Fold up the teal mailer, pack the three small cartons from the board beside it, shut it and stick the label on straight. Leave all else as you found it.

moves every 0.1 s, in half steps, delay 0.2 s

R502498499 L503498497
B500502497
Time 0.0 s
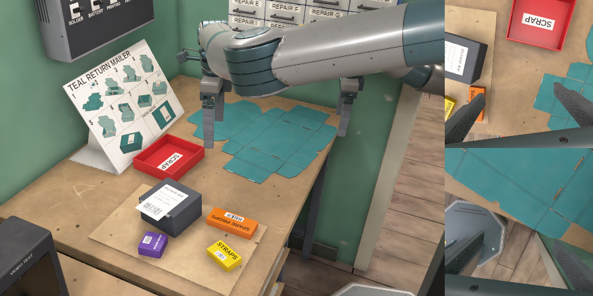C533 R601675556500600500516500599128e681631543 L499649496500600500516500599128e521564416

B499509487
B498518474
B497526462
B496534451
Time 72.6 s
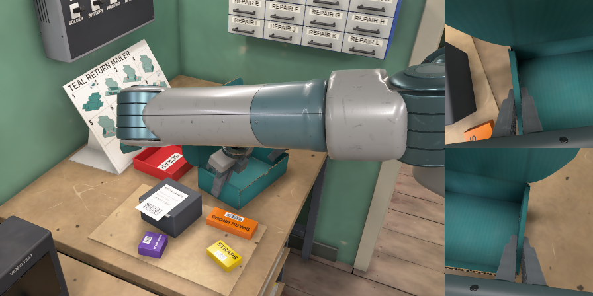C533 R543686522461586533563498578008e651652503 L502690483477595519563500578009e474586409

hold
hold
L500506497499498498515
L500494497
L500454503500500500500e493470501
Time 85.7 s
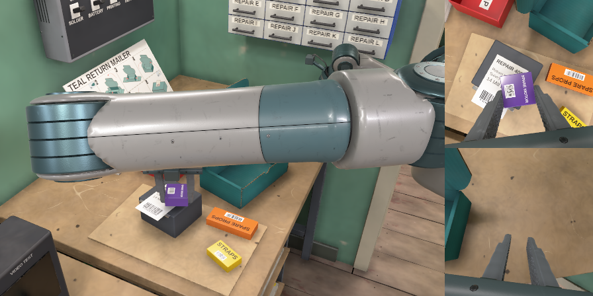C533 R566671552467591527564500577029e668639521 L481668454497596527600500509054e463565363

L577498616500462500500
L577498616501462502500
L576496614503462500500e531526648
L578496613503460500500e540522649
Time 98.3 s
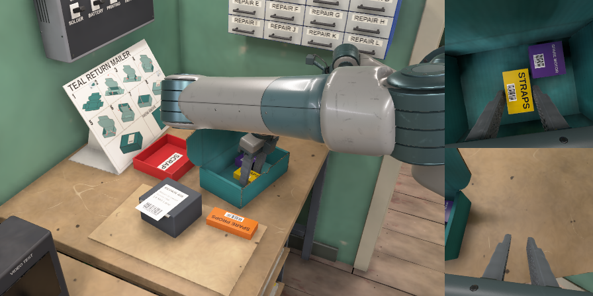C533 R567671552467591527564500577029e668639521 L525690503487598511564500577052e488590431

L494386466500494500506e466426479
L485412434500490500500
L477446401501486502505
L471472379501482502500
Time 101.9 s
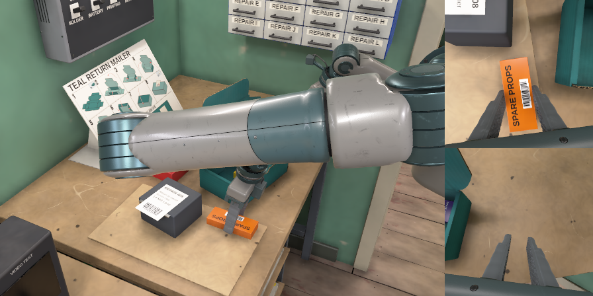C533 R567671552467591527564500577029e668639521 L513691454482598509543500590048e470591393

L502412499
L502392499
L503394497498500501500
L502410499
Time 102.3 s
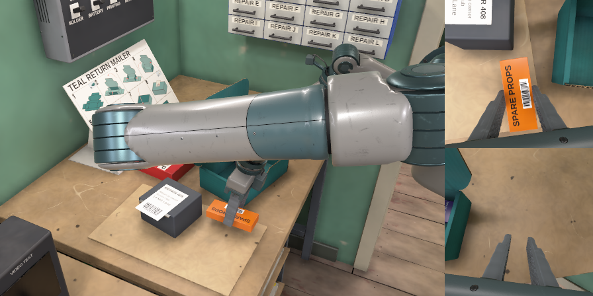C533 R567671552467591527564500577029e668639521 L513680454482598509543499590048e468584392

L500436497e493456504
hold
hold
hold
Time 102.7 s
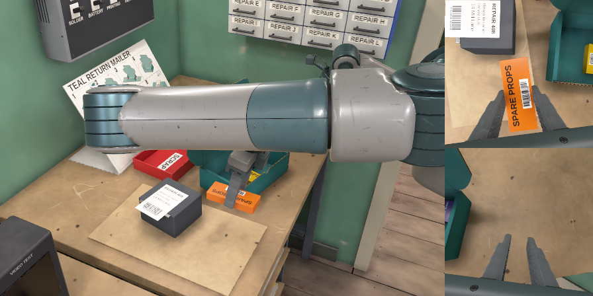C533 R567671552467591527564500577029e668639520 L513668453481598509543500590048e467577392

hold
L500498540500508500500
L499498578500514500500
L498498610500520500500
L498498622500522500500
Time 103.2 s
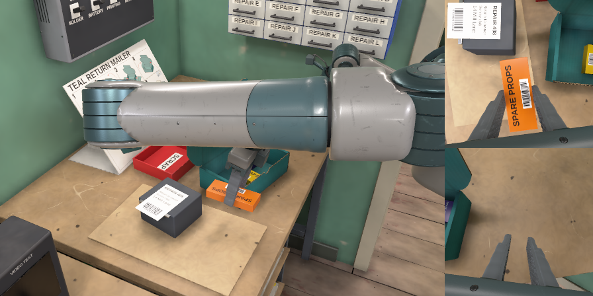C533 R567671552467591527564500577029e668639520 L512668456481598509545500590048e468576396

L497496625503522500500e527490583
L496496623503522500500e530488583
L496504620503522500500
L496516610503520500500
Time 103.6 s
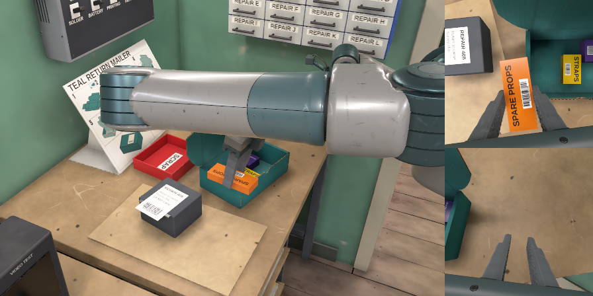C533 R567671552467591527564500577029e668639521 L512668476483598510555501584048e472574409

L495530582503516500500
L494546548
L496562520
L497572503
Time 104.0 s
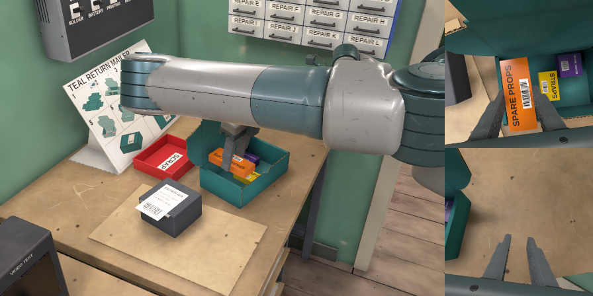C533 R567671552467591527564500577029e668639521 L511672494484598513564500577048e477577419

L500580497e516550510
L500580497
L502570499
L500554497
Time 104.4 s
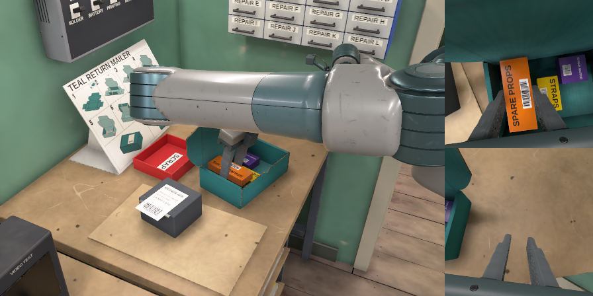C533 R567671552467591527564500577029e668639521 L511683494484598513564500577048e479585420

L500532497
hold
hold
hold
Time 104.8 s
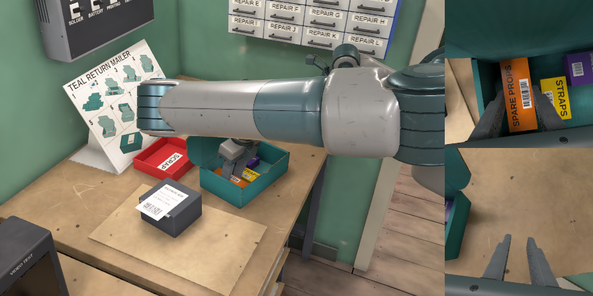C533 R567671552467591527564500577029e668639521 L511692494484598513564500577048e481589420

R473474481503488495511 L502502499500500500510
R444448464505476490522 L502494499
R420426451507466486500 L500458497
R414420445507464483510 L499412498e483446496
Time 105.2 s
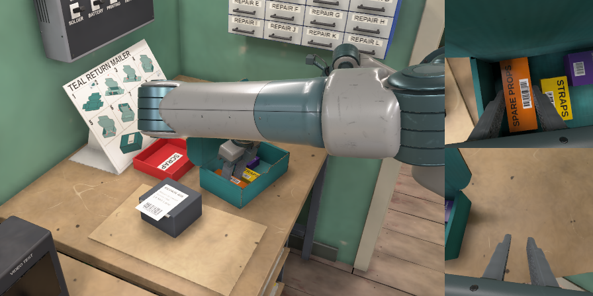C533 R563668550468591526560498580051e663638522 L511692494484598513564500577058e481589420

R413418443505462482500 L500378497e479422497
R415416442505460482511e380430539 L498364494500504503508e478412493
R413416443507460483500e387404554 L482364489498522507500e476406484
R414418448507462483507e397378564 L464364483496542514508
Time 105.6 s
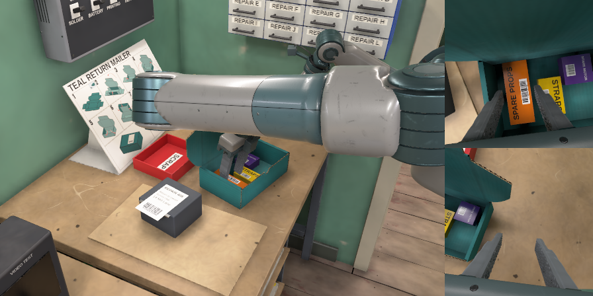C533 R551657543471593523544491590072e645631527 L511679494484598514564500577066e477579419

R409428463505464485500e400366559 L448368477495558518500
R408440483504470486500e403384538 L442372476493564519506
R416460504e420420515 L433380484493562519500
R432480520500490497500 L428396500493556519500
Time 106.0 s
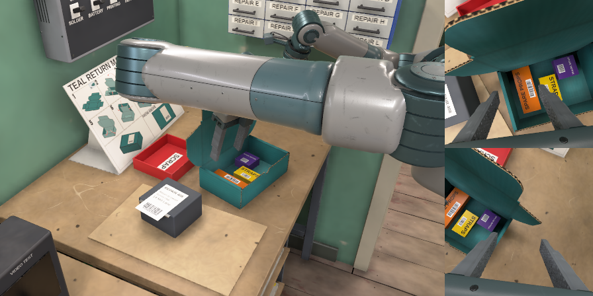C533 R536645536475595521523484596079e628611537 L505658492480597516580506560080e473562413

R460494521 L428430518495538512500
R482498516 L439466530
L460490527
L479496516500502503500
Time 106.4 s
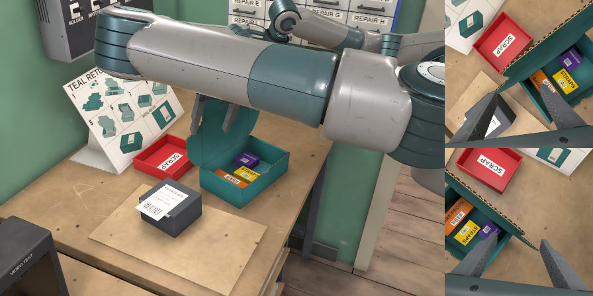C533 R526642538477595520516484597079e621605537 L493642492477595520593515535080e471552408

hold
hold
L503498497
hold
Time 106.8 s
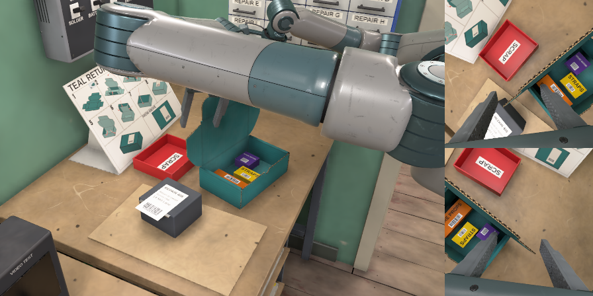C533 R525642539476595520516484597079e621605537 L489642495476595520593516533080e471553408

hold
R501536502 L503536503
R501568502500502500500 L503568503502498499500
R503568500495518504500 L504568502505482496500
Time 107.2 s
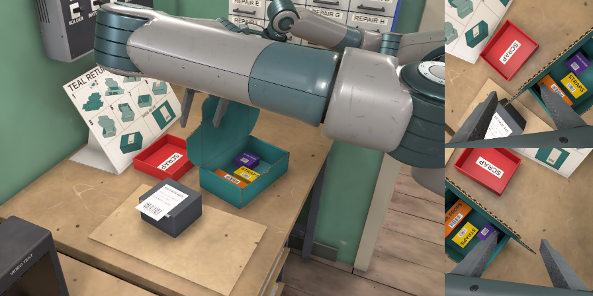C533 R525642539476595520516484597079e621606537 L489642495476595520593517533080e471553408

R504540499491536508497 L504542499509464492497e500538506
R512514492488552511500 L512514492515448490500e499520498
R519502486486560512496 L519502486516440488496
R521500479485564513500 L524498485516436488500
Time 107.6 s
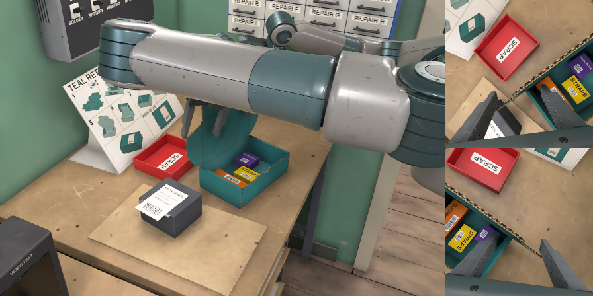C533 R525651539476595520527487595076e623612534 L489652496476595519589513544077e471560409

R517498477483564515490 L525498489515436487490
R514500477485560513500 L525498492515440487500
R511500477486552512482 L526500493514446488482
R510500475491540508500 L526500493512460492500
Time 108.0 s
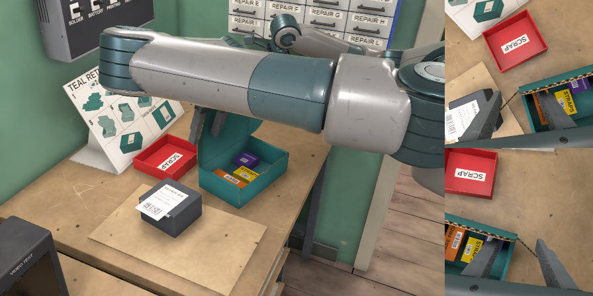C533 R528651536476595520559498581063e623618530 L493652494476595520569502572063e471563409

R509498474494524505481 L529498496507476496481
R510498475497508503500e500500500 L527498495502492499500
R510498478502496499482e505488512 L527498495498504501482
R512500484505490496500 L520500493495512504500
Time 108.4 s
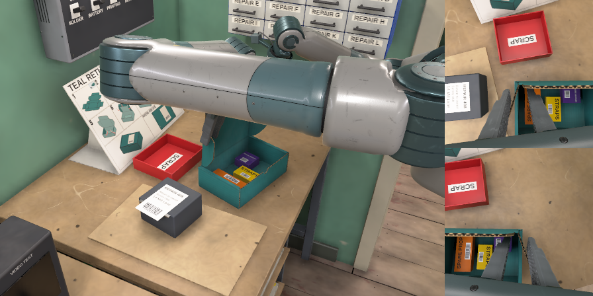C533 R530652532476595520574504567026e623622528 L496652493476595520552495585027e471565409

R512500489506488495492 L513500491494512505492
R510500494506492495500 L508500491493510504500
R505500493502494496500 L507500496496506501500
hold
